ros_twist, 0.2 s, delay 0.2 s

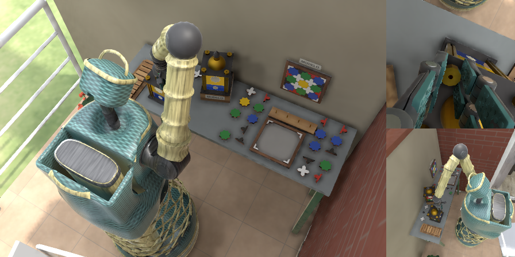R 444 50 183, -1 1 -100, -9 100 1, 20. Base. Camera -401 -694 1678, 40 29 -87, 49 -87 -6

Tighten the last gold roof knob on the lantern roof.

twist: {linear: {x: 0.000, y: 0.000, z: 0.000}, angular: {x: 0.00, y: 0.02, z: -0.91}}
gripper: {position: 0.017}
cmd_vel: {linear: {x: 0.000, y: 0.000}, angular: {z: 0.00}}
